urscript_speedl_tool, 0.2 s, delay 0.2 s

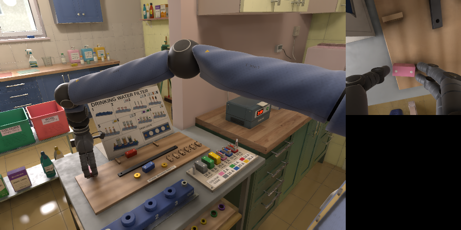R -380 567 727, 0 100 0, 39 0 -92, 62, tips 0 -43 176, 15 41 178, -15 41 178. Base. Camera 596, -1 41 91, 100 4 0

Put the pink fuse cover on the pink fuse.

speedl(in_tool([0.000, 0.000, 0.000, 0.00, 0.00, 0.00]), a=5)
rq_move(159)
set_thumb([0.000, 0.019, 0.001])
set_index([0.000, -0.017, 0.000])
set_middle([0.000, -0.020, 0.000])
set_base([0.000, 0.000, 0.00])
